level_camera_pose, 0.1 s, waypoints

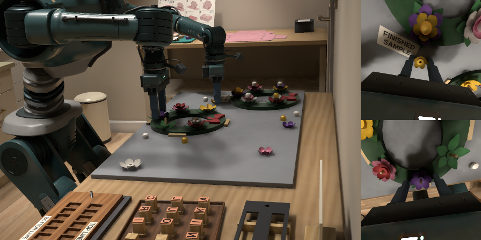R -92 404 1424, 0 100 1, -26 1 -97, 63. L 95 425 1609, 0 100 0, -1 0 -100, 34. Base. Camera 453, -2 29 96, 100 7 0
R477601606500600501474501403063 L524606652500600500499500400034 B500500500

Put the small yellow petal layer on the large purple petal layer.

R477598606500600501474501404063 B500499500
